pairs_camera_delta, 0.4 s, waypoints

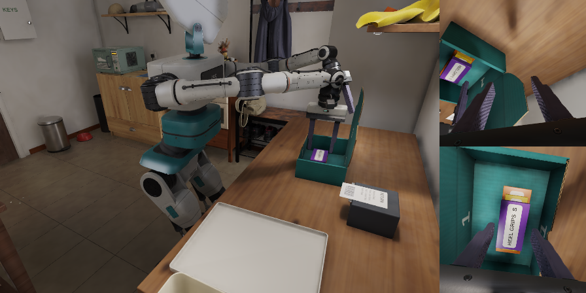R 383 3 981, 3 90 44, -90 -17 40, 66. L 513 -143 1059, 23 97 -10, 92 -18 35, 66. Base. Camera 519, -2 -90 -44

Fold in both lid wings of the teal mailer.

R: position x=-18 y=-25 z=-29 rotation rx=+2.7 ry=+18.5 rz=+6.8 | L: position x=+1 y=+1 z=-2 rotation rx=+0.0 ry=+0.0 rz=-0.1 | base forward=+0 left=+0 turn_left=+0.0
